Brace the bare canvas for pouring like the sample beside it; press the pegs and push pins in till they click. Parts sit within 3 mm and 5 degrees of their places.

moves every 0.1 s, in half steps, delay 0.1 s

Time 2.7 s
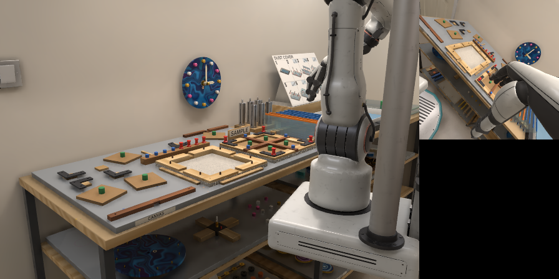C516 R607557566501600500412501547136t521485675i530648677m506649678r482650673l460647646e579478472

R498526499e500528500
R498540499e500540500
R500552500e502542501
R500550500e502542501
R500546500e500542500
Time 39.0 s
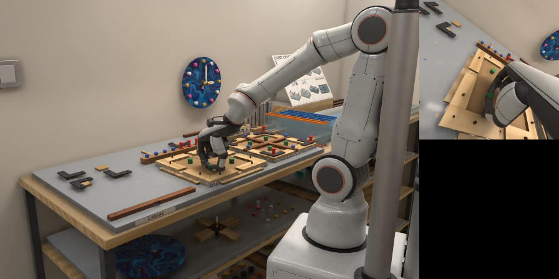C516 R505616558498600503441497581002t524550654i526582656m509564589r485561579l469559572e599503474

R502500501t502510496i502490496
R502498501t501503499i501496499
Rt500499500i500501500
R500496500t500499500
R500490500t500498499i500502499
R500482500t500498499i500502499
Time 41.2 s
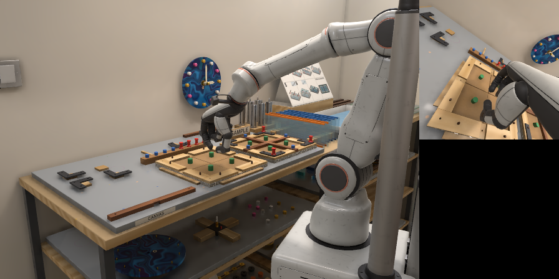C516 R512600565499600504441496581012t524543654i525591656m509561605r486557594l470555585e613505478

B484444501
B483440501
B483440500
B483442500
B484447500
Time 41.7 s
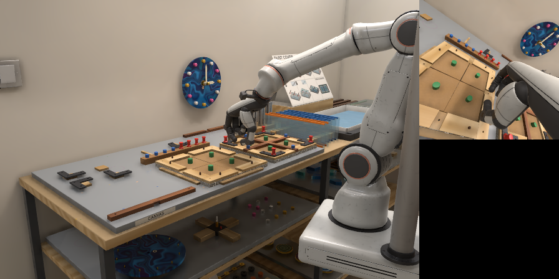C516 R535600588498600503441496581012t524543654i525591656m509561605r486557594l470555585e636505501

B486454500
B490464500
B493475500
B497487500
hold
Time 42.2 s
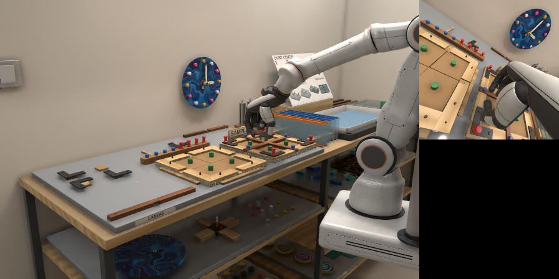C516 R550600603498600503441496581012t524543654i525591656m509561605r486557594l470555585e649505514

hold
hold
hold
R501498503t500499500i500501500
R494486512t499494500i499506500
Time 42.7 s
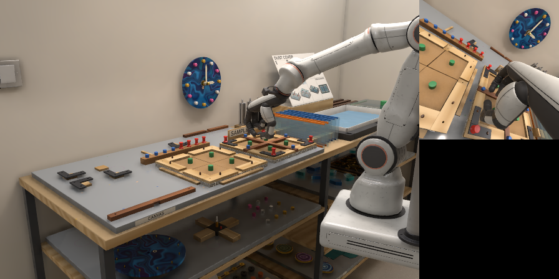C516 R549600603498600503441496581012t524543654i525591656m509561605r486557594l470555585e649505514

R485476528500498500500t499488502i499511502
R471472557t496485511i497515511
R455476583498496499500t497485518i497517521
R444484604498494499500t502483519i499516518
R438488616500494500500t502487512i500510509
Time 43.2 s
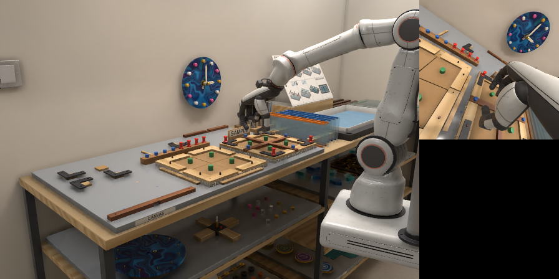C516 R542594618499600502439498579041t521524669i521611674m509561605r486557594l470555585e634502526

R439494619502496501500t500492505i500505502
R440498617502496501500t499498501
R439504619502494501500t500499500
R437506618504494502500t499499500
R438510616504496502500t499499500
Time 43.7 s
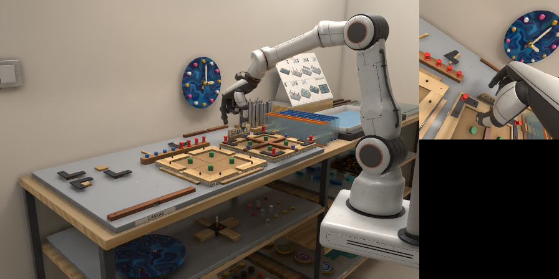C516 R525594650501600500435501576055t522514677i521619678m509562605r486557594l470555585e612508553

R439514615503496504500
R443520610503496504500
R445522602504496502500
R449530595504496502500
R453540586503496504500
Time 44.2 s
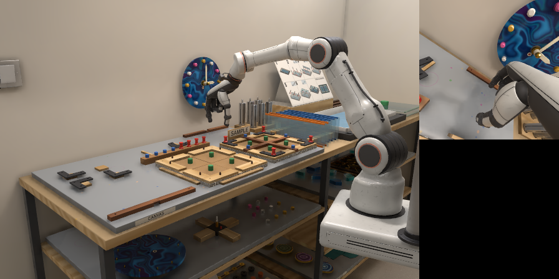C516 R509599680502600500431501573056t521513677i521619678m509562605r486557594l470555585e594528579

R467542564
R481536533504498502500
R490520515
R493516510m499502502
R495512504490500493500
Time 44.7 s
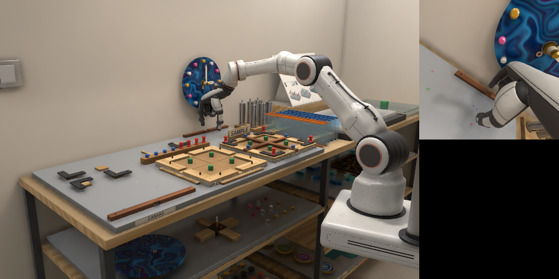C516 R503606691497600506430494571055t521513677i521619678m509560603r486557594l470555585e591534584

Rm499503503
hold
R505506498m500503504
R519500489m500503504
R537496476m500503504
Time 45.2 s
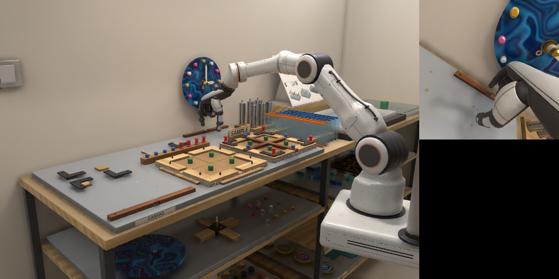C516 R504607691497600505430494572056t521513677i521619678m508562605r486557594l470555585e592533584

R553490467m500500501
R548490477m500499499
R529494501
R499502529
R477506549
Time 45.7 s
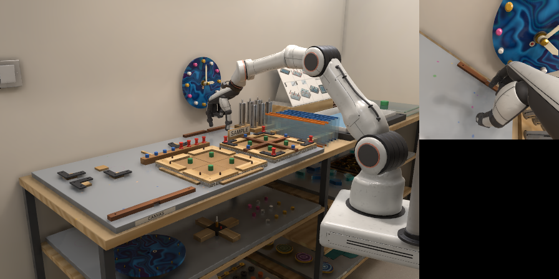C516 R513606688500600501430499571056t521513677i521619678m508562606r486557594l470555585e595530583

R472508546m500500499
R479508532
R485498520i500504499
Ri500507499
Ri500509499
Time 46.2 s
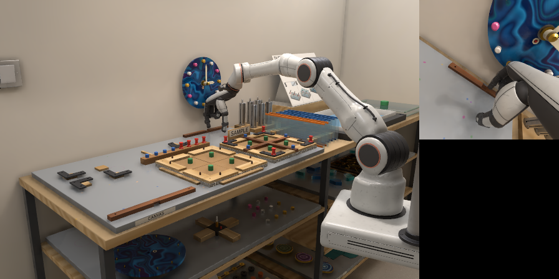C516 R509610696498600504429495571053t521513677i522613679m508562605r486557594l470555585e593536588

Ri500510499
Ri499509499
R487490516i499509499
R483492520i499510499
R483502525
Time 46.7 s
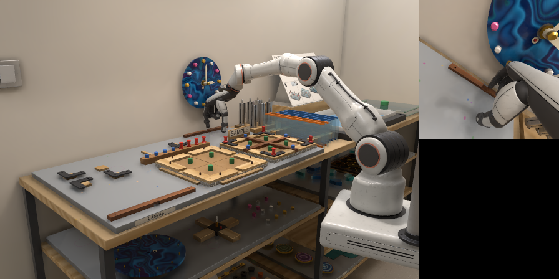C516 R508610695496600501430496572053t521513677i522613679m508562605r486557594l470555585e593537588

R500500500500500500500t500503499i499514498
R502510501i498522498
Ri498534498
Ri501521497
Ri501497500
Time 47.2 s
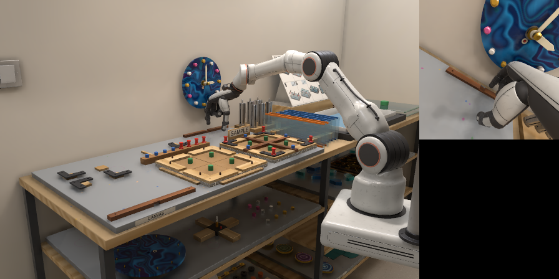C516 R507612695492600502431493572056t521516676i520626677m508562605r486557594l470555585e594535587

Rt500497500i501495501
R497476496t500492501i501499502
R502478496t500487501i501510501
R505478496498500495500t500483500i501519500
R505480496498500495500t500482500i501524498
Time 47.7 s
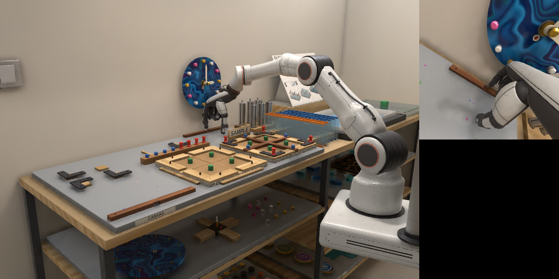C516 R508610695495600501431496572068t521506677i522628678m508562605r486557594l470555585e594536587

R504484493497500496500t500486499i500520496
R505484494499500497500i500511497
R505486496499500497500t500498500i500502499
R505488496500500496500i500497501
R502490496i500494502
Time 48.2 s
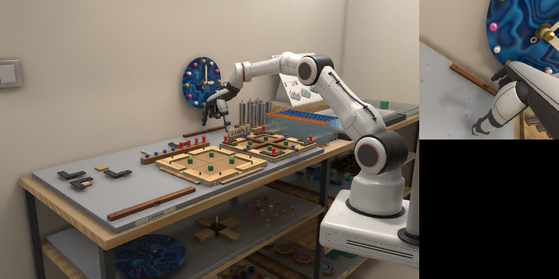C516 R510609694498600499431499572095t521489676i522649676m508562605r486557594l470555585e593536587

R502490496499500497500i500494502
R504492497i499496502
R505494496499500497500
hold
R502496496501498498500
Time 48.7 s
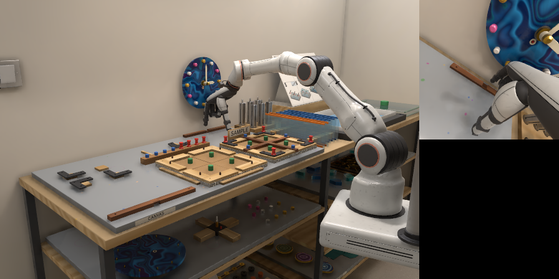C516 R511607694501600499431501572091t521490677i521643678m508562605r486557594l470555585e593536587

R501496498500498496500
hold
R501502498
R502506496
R502508496
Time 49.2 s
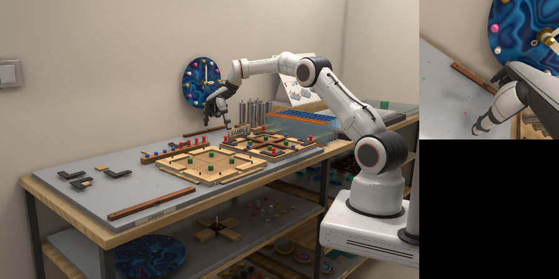C516 R511608693503600499430503571091t521490677i521643678m508562605r486557594l470555585e592537588

R501510498
R501508498
R501506498
hold
hold
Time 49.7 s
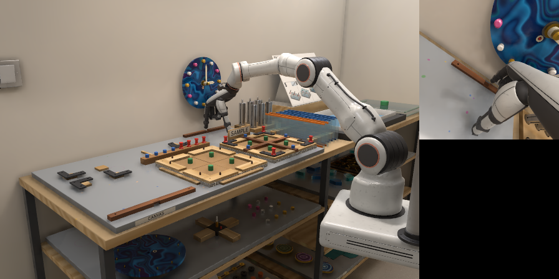C516 R511610693503600499430503571091t521490677i521643678m508562605r486557594l470555585e592537588

R501498498
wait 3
R504496497
hold
R504496497
hold
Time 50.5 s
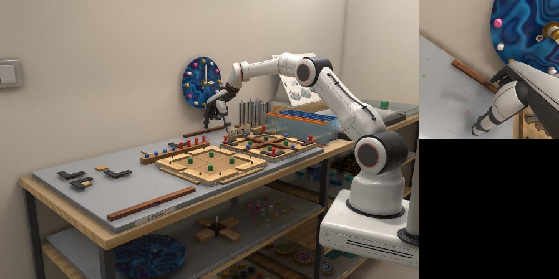C516 R511610693503600499430503571091t521490677i521643678m508562605r486557594l470555585e593537588

hold
R500500500502500501500
R498504499503500504500
R498510499503500504500
R501510498
R501506498
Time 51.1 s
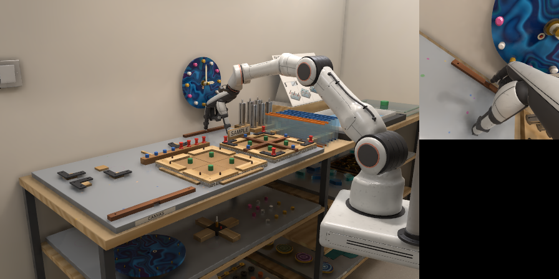C516 R511612694501600500430501571091t521490677i521643678m508562605r486557594l470555585e593536587

hold
hold
hold
R505498496t500504500i500494500
R509498491t500510500i500488500
R511496488t500510500i500489500
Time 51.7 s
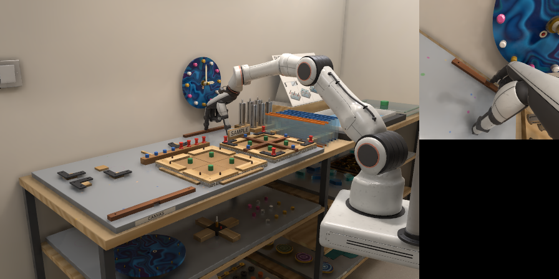C516 R511613693501600500430500571083t521495677i521636678m508562605r486557594l470555585e593535587

R512496486t500509500i500489500
R514498487t500509500i500496500
R514498485t500503500i500496500
R515498483t500502500i500498500
R514498485t500502500
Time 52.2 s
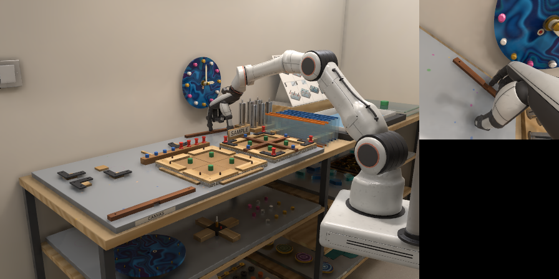C516 R515613689501600500430500571068t521505677i521626678m508562605r486557594l470555585e596530583

R514498485
R512498486
R511496488t500505500i500492500m500500499r500500499l500500498
R506496492t501516500i501482500m501500495r500500496l500500496
R498494499t502526498i502473498l501500496
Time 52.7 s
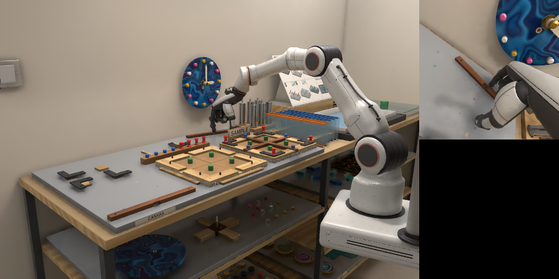C516 R518613687501600500430500571056t521512677i522617678m509562604r486557593l470556583e598527581

R492492507t500496500i500508500m500500502r500500501l500500501
Ri499517500
R497498501t499482500
Rm500500501
R501498498
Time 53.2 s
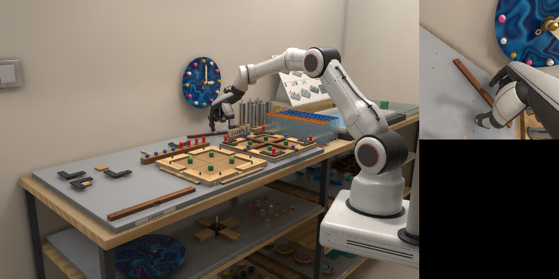C516 R516612688501600500430501571064t521508677i521625678m509562606r486557593l469555584e597528582

R503498499502502501500t500505500i500497500
R503498499500508500500t500511500i500492500
R500496500500514500500t500513497i500488499
R499496502500518500500t500511493i500488494
R502496501503518499500t500510486i500488485
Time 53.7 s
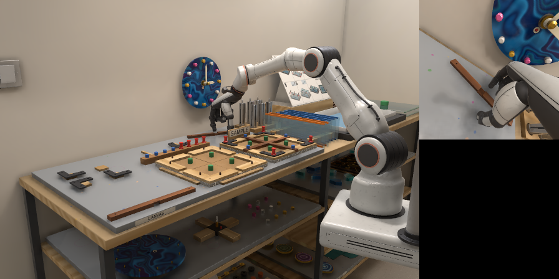C516 R516612688501600500437500577044t522522674i521612676m509562606r486557593l469555584e597528581

R502496501503516499500t501508485i502488480
R500496500500514500500t500503493i502490485
R500496500500512500500t501505491i502490493
R501498498501512498500t502510494i501492499
R501496498501510498500t502512494
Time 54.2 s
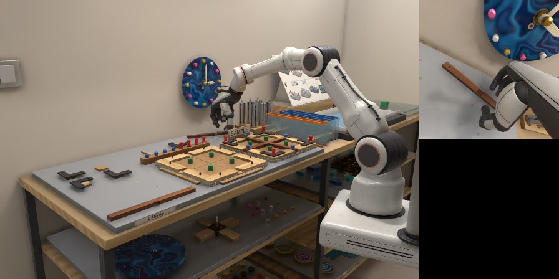C516 R516611689501600500448500585024t523533657i524595657m509562605r486557593l469555584e595527580

R503496499500510500500t500501500i501498499
R503498499500508500500t500506497i502490496m500500497r500501497l501500498
R501498498500508500500t500497500i500499500m500500501r500500501l501500500
R500498500500506500500t501504499m500500501r500500501
R500498500500504500500t501506498i500497499m500500501r500500501l501500500
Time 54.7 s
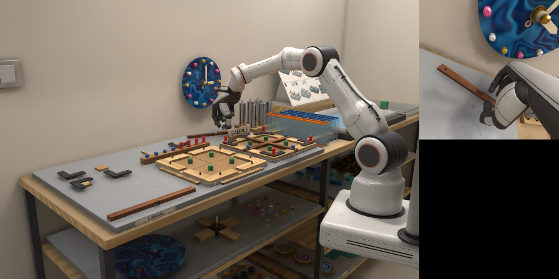C516 R516611689501600500455500589016t524538655i525591656m509562605r486557593l470555584e595527579

R501498498501504498500t500503500i499501500m500500501r500500501l500500501
R501496498503504499500
R501496498
Ri500502501
R500504500m500500499
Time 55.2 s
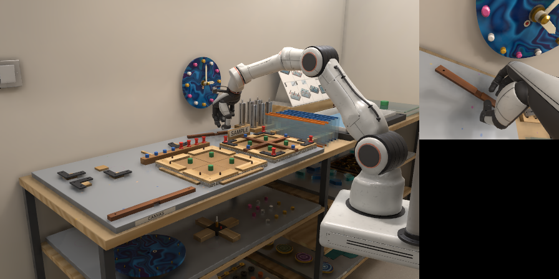C516 R516611689501600501457500590014t524542654i524591656m509562606r486557594l470555585e594527579

R499508502
R498510504
R500510504
R501510503
R499508502
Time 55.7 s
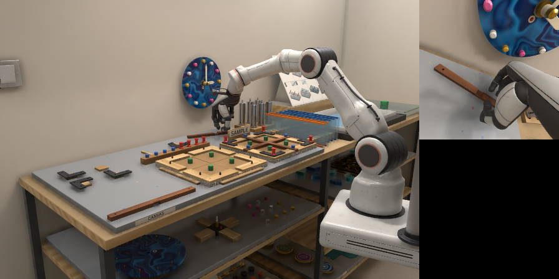C516 R516614690501600501457500590014t524542655i525592657m509562605r486557594l470555585e593529580

R499504502
R500500500
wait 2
R501506498t500503500i500497500
R501512498499502502500t500505500i500495500
R502514496i500495500
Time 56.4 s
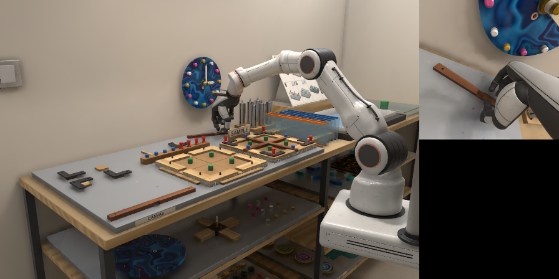C516 R516616691501600501457500590012t524543655i525591657m509562605r486557594l470555585e593530581

R503510499500500500500t500503500i500494500
Rt500502500i501494500
R501500498i501494500
Rt500499499i500498498r500500499
Rt501504497i501495496m500500497r500501497l500501497
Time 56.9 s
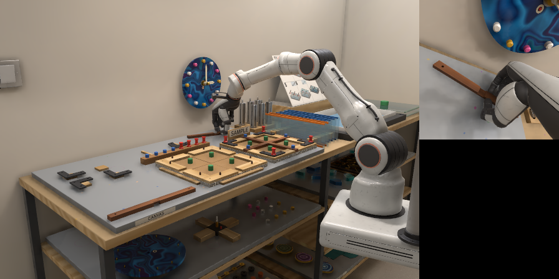C516 R516618691501600501458500591005t524546655i525584658m509562605r486557594l470555585e593530581

Rt501509496i501492495m500500495r500500496l501500496
R501496498t501510496i501491496r500500496l501501496
R501486498t501511496i502490496m500500495r500500496l501501496
R502472496m500500496r500500496l501501496
R502456487m500500496r500500496
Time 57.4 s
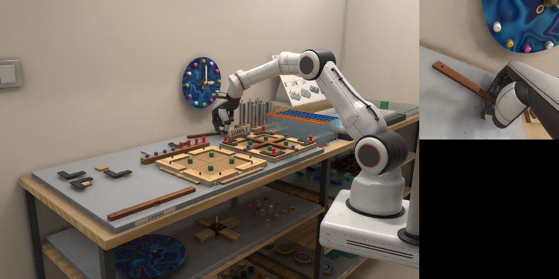C516 R516617691501600500458500591004t525547654i526583656m509562599r486557589l470557580e593529581

R499444472500498500500i502489495m500500496r500501496l500501497
R497440440498494499500m500500496r500501496l500501497
R496444408496492498500m500500496r499501496l500501497
R496456385496490498500m500501496r499501496l500501497
R495470374495490497500
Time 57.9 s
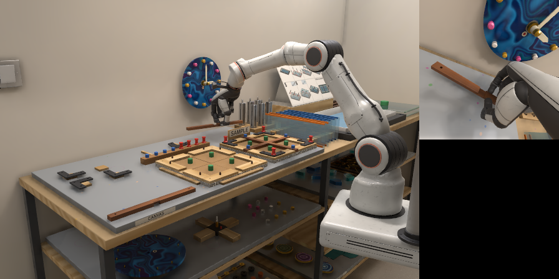C516 R515603676501600500454501589004t525548654i526583656m509562592r486558582l470558575e599518568

R496482372495490497500
R496488372493488496500m500501498r500502499l500501499
R494494371493488496500
R494500371493490496500
R495504369493490496500r499502499
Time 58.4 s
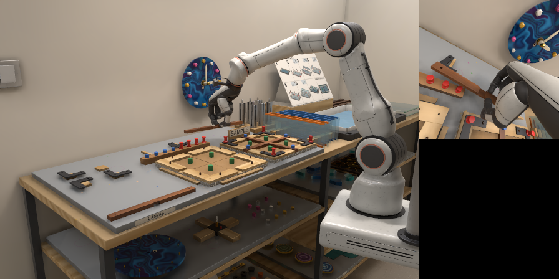C516 R513600641503600497445504583005t525548654i526583656m509564589r486560580l469560573e608508549

R495506369493488496500
R496508372495488497500
R496514372492490498500
R495518374493490496500
R494522376493488496500
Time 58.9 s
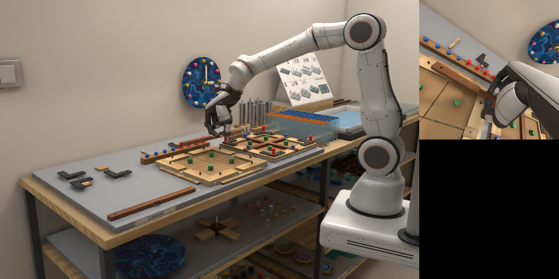C516 R511603606505600494437508578005t525548654i526583656m509564589r485561579l469560572e618504537

R494526385495490497500
R496528403495492497500
R499528432494494499500
R500524464496496500500
R501516485
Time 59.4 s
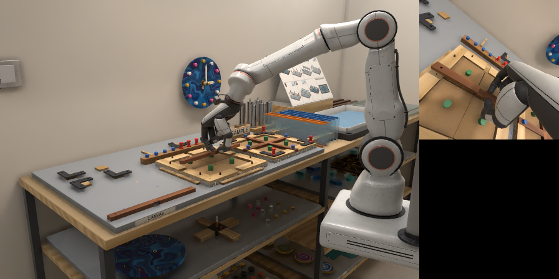C516 R510610582508599492432511572005t525548654i526583656m509564589r485561579l469560572e621503533

R500506496
hold
hold
hold
hold
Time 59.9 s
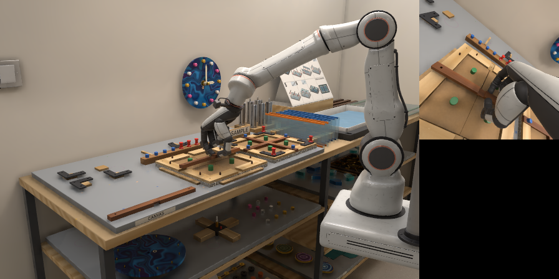C516 R510611580508599491432512572005t525548654i526583656m509564589r485561579l469560572e620503533

hold
R501500503
hold
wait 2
R503506499500502500500
R504514500
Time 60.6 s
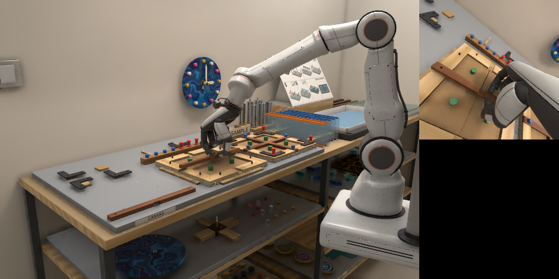C516 R510612581508599491432512572005t525548654i526583656m509564589r485561579l469560572e620503533

R503514499501502503500
R501506503
R498502504
R497502505503500504500
R501504503511500510500
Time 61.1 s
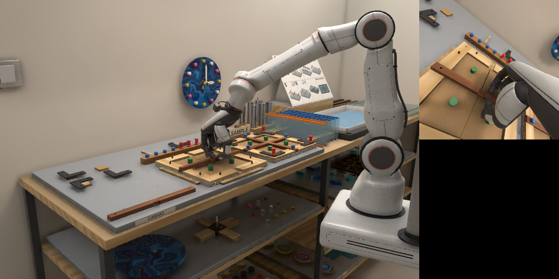C516 R510614581506600492432510573005t524547654i526583656m509564589r485561579l469560572e619503533

R503504499515500514500
R505504496511500513500
R504502497507500508500
R503500499
R501500498502500501500t502510497
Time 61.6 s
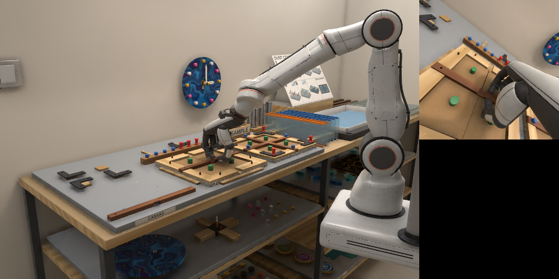C516 R509615581497600501432498573005t524548654i526583657m509564589r485561579l469560572e623503532

hold
hold
R502498501t502508497i501492496
R502496501t500502499i500497499
Rt500499500i500501500
R503496499t500499500
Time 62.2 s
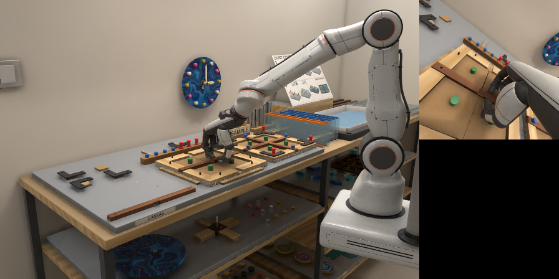C516 R509615581497600501432497573005t525547654i525584657m509564589r485561579l469560572e623503532

R503490499t500498500i500502500
R502482501t500498500i500502500
R502472501t500494500i499507499m500499503r500499502l500499502
R502462501t500496500m500499508r500500505l500500504
R500452500m500497510r500499506l500498505
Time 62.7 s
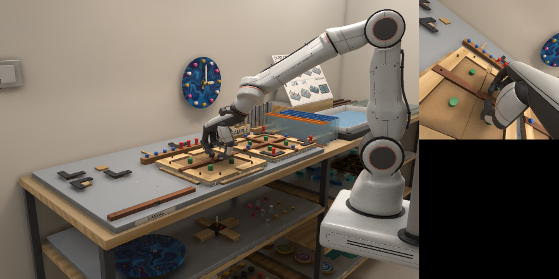C516 R510611581497600501432497573012t524543654i525589656m509563590r485561581l468559573e626502531

R500448500m500498510r501495506l502497508
R503456499m500500508r501496506l501498505
R502468501m500501506r500500505
R502486501r500501505l500500502
Rr500500503
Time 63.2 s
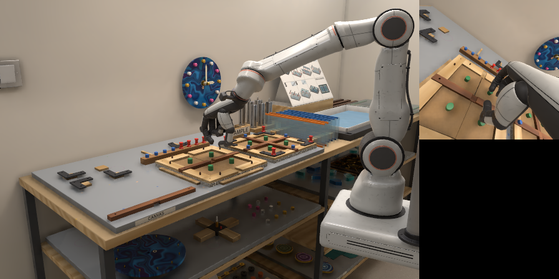C516 R509600581497600502432497573015t524541654i525592656m509561604r486558590l469557581e630502530

Rr500500503
Rr500500502l501499502
hold
B501507499
B505518499
B509531500
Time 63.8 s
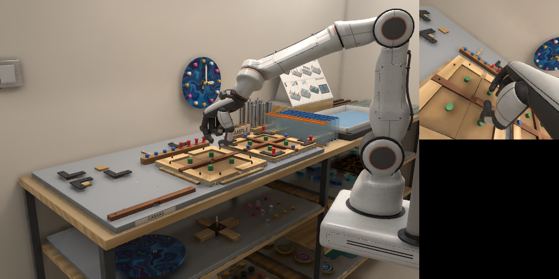C516 R509600580497600501432497573015t524541654i525592656m509562605r486557594l470556584e628502527

B513541500
B515550499
B517557499
B518560499
B518559499
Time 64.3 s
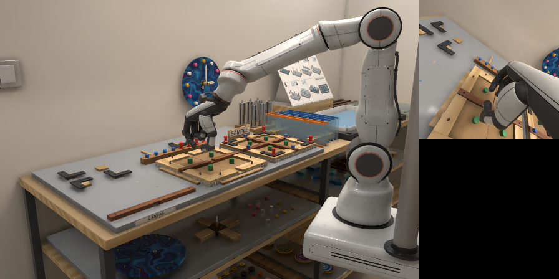C516 R490600561497600501432497574015t524541654i525592656m509562605r486557594l470556584e607502507

B518558499
B516552499
R502498501 B513544499
B510535499
B507523500
